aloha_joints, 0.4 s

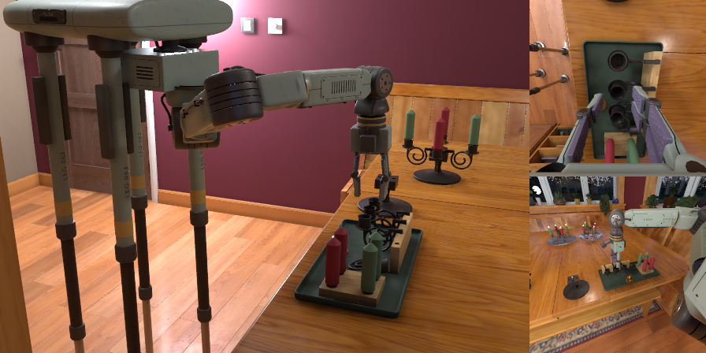R joints 43 109 -82 118 -72 87 -27, 627 141 913, 4 1 -100, 97 23 4, 46. Torso joints 618. Base. Camera 1090 -987 1324, -53 79 -30, 83 56 0
[0.746, 1.904, -1.428, 2.058, -1.250, 1.515, -0.469, 0.39, 0.618, 0.000, 0.000, 0.000]

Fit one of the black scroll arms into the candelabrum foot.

[0.748, 1.900, -1.434, 2.063, -1.258, 1.507, -0.465, 0.39, 0.618, 0.000, 0.000, 0.000]
